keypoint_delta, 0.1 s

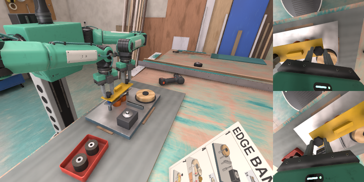R -150 369 595, 0 100 -1, 76 0 65, 34. L -64 368 754, 0 100 0, 76 0 65, 34. Base. Camera 1317, 0 51 86, 100 1 0

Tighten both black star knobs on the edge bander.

R498501499519499535477500472 L500501501478499468521499530 B500500500
